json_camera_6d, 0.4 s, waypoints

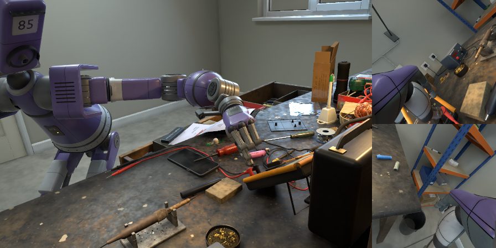R -584 116 700, 9 92 37, -16 38 -91, 96, tips 15 -12 123, 21 106 124, 4 106 125, -13 107 122. L 143 83 686, 34 93 -17, 9 14 99, 12, tips 15 -28 125, 15 -67 126, 7 -43 74, -10 -40 67. Camera 421, -9 -92 -37
{"right": {"position": [-0.584, 0.116, 0.700], "rotation": [0.983, -0.020, -0.185, -0.163, 0.383, -0.909], "gripper": 0.096, "thumb": [0.015, -0.012, 0.123], "index": [0.021, 0.106, 0.124], "middle": [0.004, 0.106, 0.125], "ring": [-0.013, 0.107, 0.122]}, "left": {"position": [0.143, 0.083, 0.686], "rotation": [-0.937, 0.346, 0.041, 0.095, 0.141, 0.985], "gripper": 0.012, "thumb": [0.015, -0.028, 0.125], "index": [0.015, -0.067, 0.126], "middle": [0.007, -0.043, 0.074], "ring": [-0.010, -0.040, 0.067]}}

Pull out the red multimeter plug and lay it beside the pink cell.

{"right": {"position": [-0.584, 0.116, 0.700], "rotation": [0.983, -0.021, -0.185, -0.163, 0.382, -0.909], "gripper": 0.096, "thumb": [0.015, -0.012, 0.123], "index": [0.021, 0.106, 0.124], "middle": [0.004, 0.106, 0.125], "ring": [-0.013, 0.107, 0.122]}, "left": {"position": [0.142, 0.083, 0.691], "rotation": [-0.941, 0.338, 0.009, 0.064, 0.151, 0.987], "gripper": 0.015, "thumb": [0.015, -0.024, 0.125], "index": [0.015, -0.071, 0.126], "middle": [0.007, -0.043, 0.074], "ring": [-0.010, -0.040, 0.066]}}
